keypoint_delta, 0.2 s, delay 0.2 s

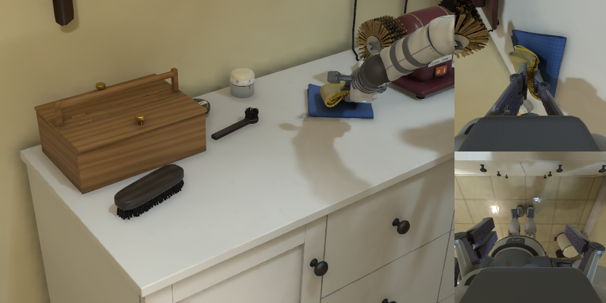R 673 550 1312, 0 100 0, 82 0 57, 120. L 290 758 1545, -9 62 78, -12 77 -62, 9. Camera 814, 0 51 86, 100 1 0

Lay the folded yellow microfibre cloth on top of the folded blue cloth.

R500500500 L502506510500488512498500500
